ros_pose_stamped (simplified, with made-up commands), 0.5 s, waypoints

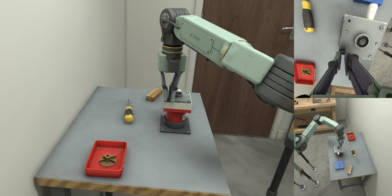R 668 -88 139, 0 0 -100, -100 -1 0, 8. Base. Camera 820 630 473, -10 -90 -43, -100 9 4
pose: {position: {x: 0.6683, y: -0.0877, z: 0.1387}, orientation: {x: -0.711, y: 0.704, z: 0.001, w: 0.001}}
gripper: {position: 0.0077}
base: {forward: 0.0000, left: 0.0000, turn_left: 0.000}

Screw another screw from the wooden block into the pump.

pose: {position: {x: 0.6746, y: -0.0922, z: 0.1376}, orientation: {x: -0.184, y: 0.983, z: 0.001, w: 0.001}}
gripper: {position: 0.0057}
base: {forward: 0.0004, left: -0.0003, turn_left: 0.000}
